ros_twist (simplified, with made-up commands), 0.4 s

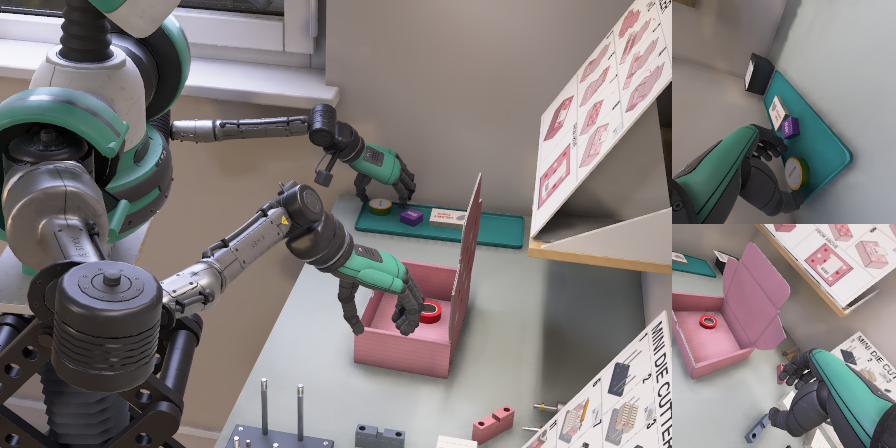R 422 -150 974, 9 3 -100, 96 26 9, 40, tips 14 19 124, 21 74 125, 4 75 125, -13 75 122, -27 77 109. L 451 480 831, 10 46 -88, -98 20 -1, 58, tips 15 -10 124, 21 -84 125, 4 -83 125, -12 -84 121, -28 -86 109. Base. Camera 369 -1211 1704, 0 88 -48, 100 2 2

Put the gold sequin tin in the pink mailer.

right_twist: {linear: {x: 0.000, y: 0.000, z: 0.000}, angular: {x: 0.00, y: 0.00, z: 0.00}}
right_gripper: {position: 0.040}
right_thumb: {thumb_x: 0.000, thumb_y: 0.000, thumb_z: 0.000}
right_index: {index_x: 0.000, index_y: 0.000, index_z: 0.000}
right_middle: {middle_x: 0.000, middle_y: 0.000, middle_z: 0.000}
right_ring: {ring_x: 0.000, ring_y: 0.000, ring_z: 0.000}
right_little: {little_x: 0.000, little_y: 0.000, little_z: 0.000}
left_twist: {linear: {x: -0.001, y: -0.001, z: -0.024}, angular: {x: 0.00, y: 0.00, z: 0.00}}
left_gripper: {position: 0.058}
left_thumb: {thumb_x: 0.000, thumb_y: 0.000, thumb_z: 0.000}
left_index: {index_x: 0.000, index_y: 0.000, index_z: 0.000}
left_middle: {middle_x: 0.000, middle_y: 0.000, middle_z: 0.000}
left_ring: {ring_x: 0.000, ring_y: 0.000, ring_z: 0.000}
left_little: {little_x: 0.000, little_y: 0.000, little_z: 0.000}
cmd_vel: {linear: {x: 0.000, y: 0.000}, angular: {z: 0.000}}
